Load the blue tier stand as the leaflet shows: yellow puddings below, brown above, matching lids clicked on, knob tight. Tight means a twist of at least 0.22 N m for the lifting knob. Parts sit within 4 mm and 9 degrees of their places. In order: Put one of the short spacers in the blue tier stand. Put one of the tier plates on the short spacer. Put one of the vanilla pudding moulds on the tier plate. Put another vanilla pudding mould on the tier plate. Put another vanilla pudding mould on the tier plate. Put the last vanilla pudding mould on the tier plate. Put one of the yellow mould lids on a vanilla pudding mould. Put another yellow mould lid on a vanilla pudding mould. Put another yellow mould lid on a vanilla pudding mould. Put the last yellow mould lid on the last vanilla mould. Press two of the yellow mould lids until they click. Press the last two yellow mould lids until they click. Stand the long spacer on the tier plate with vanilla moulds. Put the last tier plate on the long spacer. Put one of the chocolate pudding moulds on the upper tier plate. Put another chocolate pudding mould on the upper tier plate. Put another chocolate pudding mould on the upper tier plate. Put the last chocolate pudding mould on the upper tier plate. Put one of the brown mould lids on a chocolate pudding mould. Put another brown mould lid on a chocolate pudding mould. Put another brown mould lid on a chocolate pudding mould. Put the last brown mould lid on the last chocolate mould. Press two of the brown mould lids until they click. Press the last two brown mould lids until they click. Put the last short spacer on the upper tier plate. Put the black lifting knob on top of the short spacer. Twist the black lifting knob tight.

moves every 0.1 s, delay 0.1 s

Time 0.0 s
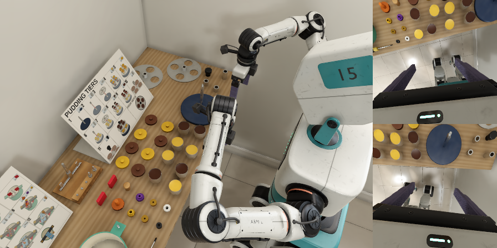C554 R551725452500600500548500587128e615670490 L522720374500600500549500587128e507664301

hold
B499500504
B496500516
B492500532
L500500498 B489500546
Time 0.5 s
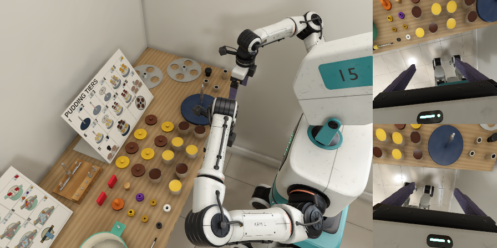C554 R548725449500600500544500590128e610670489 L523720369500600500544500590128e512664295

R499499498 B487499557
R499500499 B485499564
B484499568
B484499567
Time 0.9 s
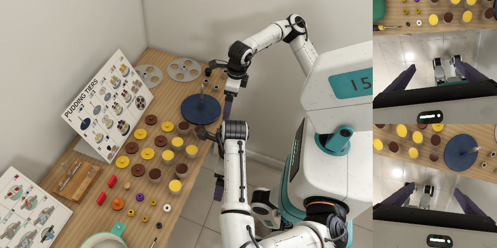C554 R538725431500600500526500597128e591670483 L529720348500600500526500596128e533664274

B485499563
B487499555
B490499544
B493500530
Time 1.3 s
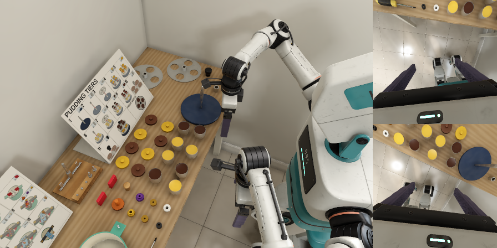C554 R533725415500600500509500600128e576670475 L538720332500600500509500600128e555664259

R500500501 B497500514
R500500501 L499500501 B504500503
B516500499
B529500499
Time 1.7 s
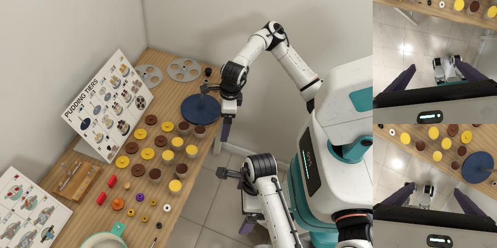C554 R530725413500600500507500600128e572670474 L538720330499600500507500600128e555664258

B541500500
L499501500 B551500500
B557500500
B560500500
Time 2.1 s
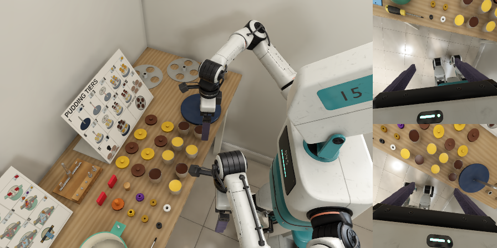C554 R508725414500600500507500600128e550670476 L516720332500600500507500600128e534664259

B559500500
B555500500
B547500500
B537500500
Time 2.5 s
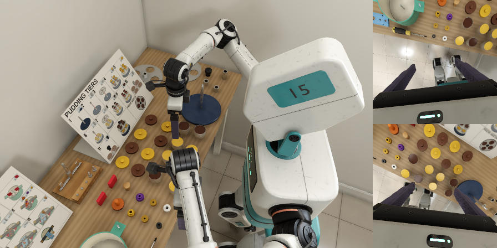C554 R483725416500600500507500600128e526670477 L491720333500600500507500600128e509664261

B525500500
B512500500
B502500494
R502499500 B499500480
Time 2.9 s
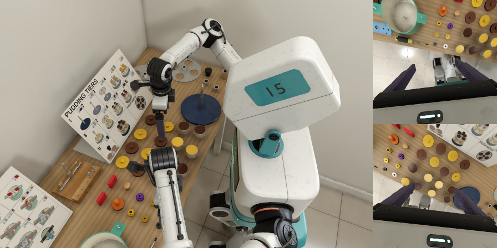C554 R477725417500600500507500600128e520670478 L484720334500600500508500600128e501664262

B499500463
R500501502 L499500502 B500500449
B501500440
B501500437
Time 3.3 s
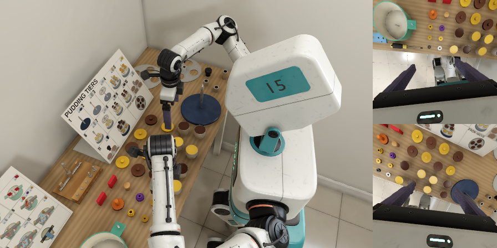C554 R487725431500600500522500598128e538670485 L481720348500600500522500598128e488664274

B500500440
B500500448
B500500462
B500500479
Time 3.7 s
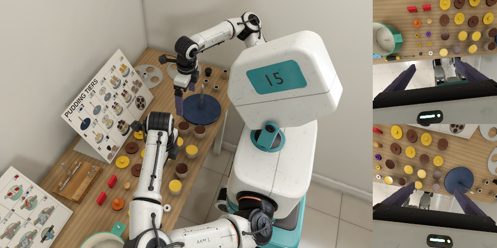C554 R499725444500600500537500593128e558670489 L480720363500600500537500593128e475664289

R499500499 L499500499
R499499499
hold
hold
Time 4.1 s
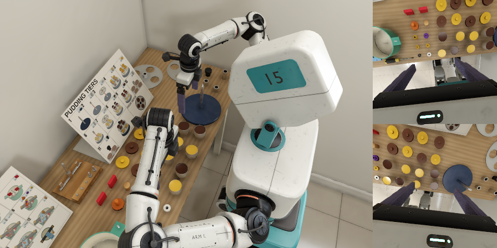C554 R499725444500600500538500593128e559670489 L480720363500600500538500592128e474664289

hold
R505502510499503499460 L496500490
R512504521498506499460 L491500478
R518506531497510498460 L487500469
R523507539497513497460 L485500462
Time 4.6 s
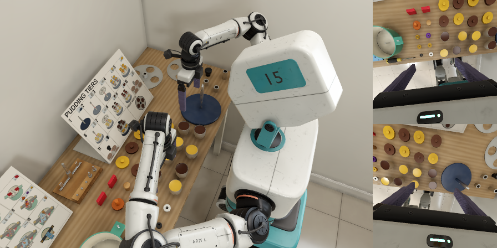C554 R503726450501600498544502590111e566674493 L477720357500600500538500592128e475668281

R525508544497514497460e537517513 L483500458
R525508545497513497465e536516510 L483500457
R525508545496514497500 L482500457
R525508545496514496500 L482500457
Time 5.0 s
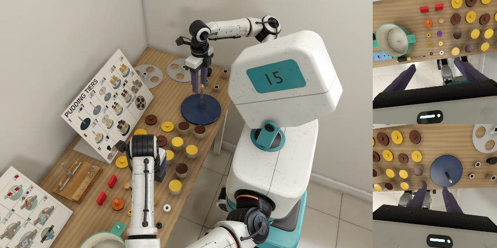C554 R514729470504600491562504579047e582682498 L470720338500600501538499592128e481676265

R523508541497514496500 L482500457e518515473
R520507537497514496500 L482500457
R518508533497515496500 L483500458
R517510529496517496500 L484500462
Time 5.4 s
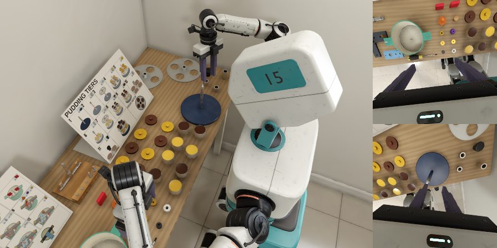C554 R524733487507598483578505562047e592689499 L462720319500600501538499592128e489684254

R515513527496517496500 L488499471
R514516526497515496500 L492499481
R515524528497514497500 L495500491e505499496
R516533529497513497500
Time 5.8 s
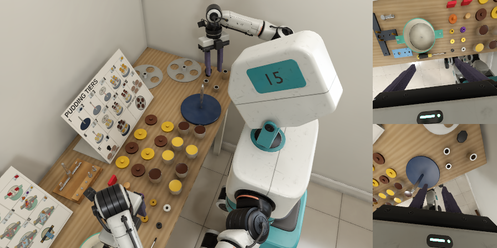C554 R530739499507597475591504541047e597694499 L457720308500600501538499592128e492687251

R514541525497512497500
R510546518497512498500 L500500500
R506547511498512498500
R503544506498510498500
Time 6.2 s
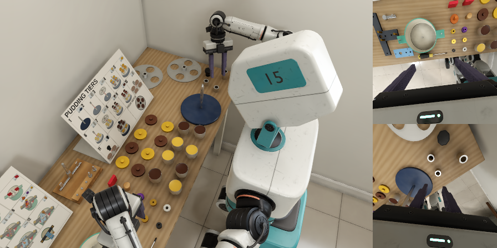C554 R536758509506595468597502522047e600698499 L457720308500600500538500592128e492686251

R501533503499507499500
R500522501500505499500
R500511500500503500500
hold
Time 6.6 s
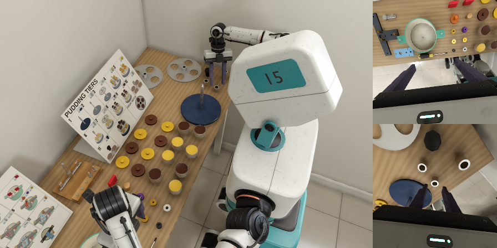C554 R536771510505594466599500512047e600700499 L457720308500600500538500592128e492686251

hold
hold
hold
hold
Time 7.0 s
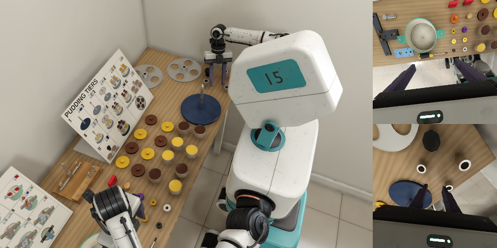C554 R536772510504594466599500512047e600700499 L457720308500600500538500592128e492686251

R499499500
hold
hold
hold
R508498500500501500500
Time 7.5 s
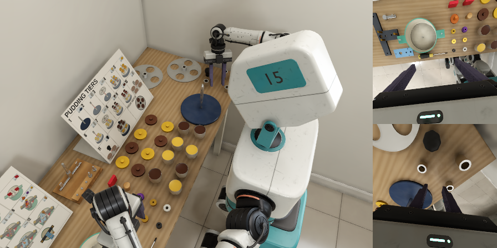C554 R536771510504594466599500512047e600700499 L457720308500600500538500592128e492686251

R517496499500503500500
R525496499500505500500
R529498500500505500500
R523502500500504500500
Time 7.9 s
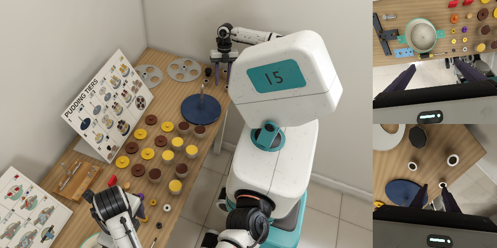C554 R546770510502594466600500506047e611702496 L457720308500600500538500592128e492686251

R513505500500503500500
R505504500
hold
hold
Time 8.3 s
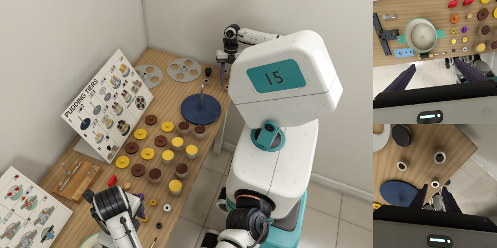C554 R550771510501594466600501503047e614703495 L457720308500600500538500592128e492686251

R500511500
R500520500
R500520500
R500515500
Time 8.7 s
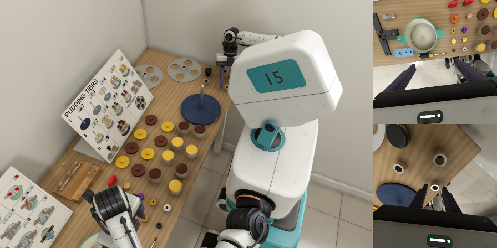C554 R550778510501594466600500503047e613703495 L457720308500600500538500592128e492686251

R500508500
R500502500500500500500
hold
R500500500500500500460
R500500501500500500460
R500500500500500500460
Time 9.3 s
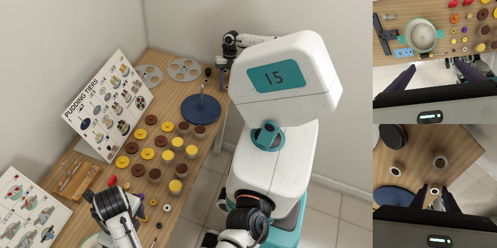C554 R550780510501594466600500503047e612703495 L457720308500600500538500592128e492686251

hold
R500500500500500500465
hold
R500498500
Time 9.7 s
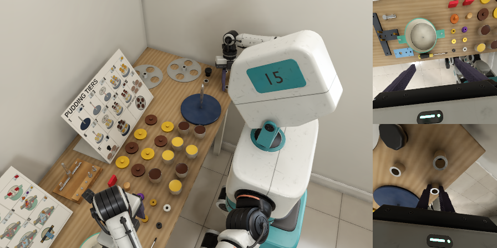C554 R550780510501594466600500503026e612703495 L457720308500600500538500592128e492686251

R500490500
R498479499
R494467495
R490459491
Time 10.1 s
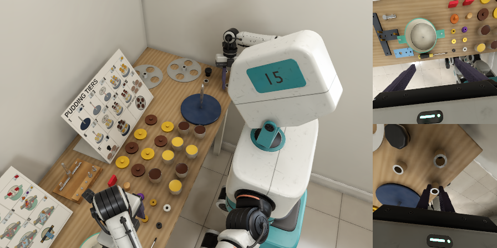C554 R549773510501594466600500503026e613703495 L457720308500600500538500592128e492686251

R486457486
R481458482
R477461479
R474464476
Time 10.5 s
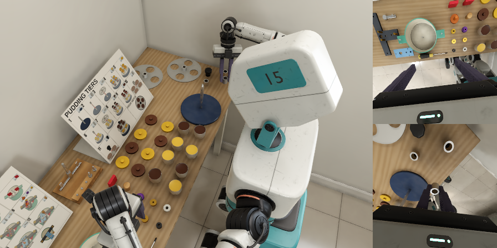C554 R542755503501594466600500503026e609701497 L457720308500600500538500592128e492686251

R473467474
R472469473
R470471472e474484504
R469473472
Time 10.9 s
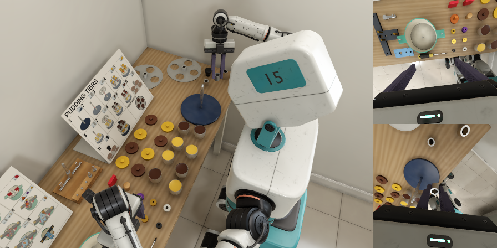C554 R530740491501594466600500503026e598695499 L457720308500600500538500592128e492686251

R470477472
R472484474
R480496482
R489505490
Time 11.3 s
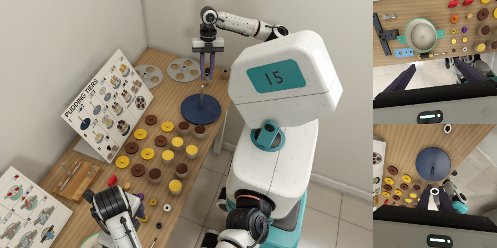C554 R517731480502594466600500504026e587690500 L457720308500600500538500592128e492686251

R496505496
hold
hold
hold
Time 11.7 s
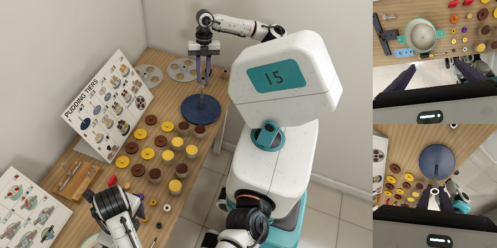C554 R515733478501594466600500503026e587690500 L457720308500600500538500592128e492686251

hold
R500507500
R501514500
R501516500
R500516500
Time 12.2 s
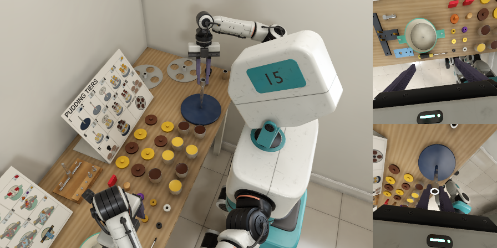C554 R515737478501594466600500503026e588692500 L457720308500600500538500592128e492686251

R500518500
R500521500
R500528500
R500534500
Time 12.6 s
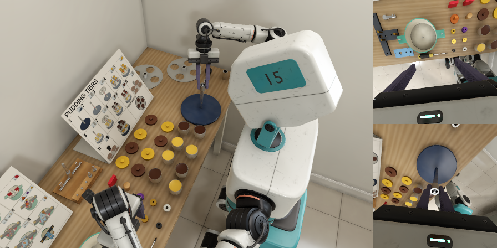C554 R515746478501594466600500503026e589695500 L457720308500600500538500592128e492686251

R500537500
R500537500e502505500
R500537501e501503500
R500536500
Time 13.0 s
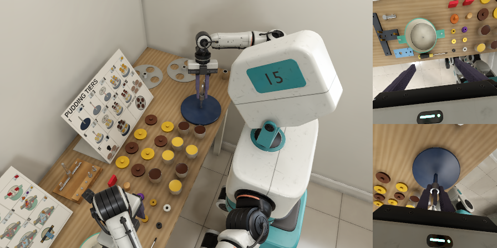C554 R515763478501594466600500503026e590697500 L457720308500600500538500592128e492686251

R500530500
R500523500
R500515500
R500510500
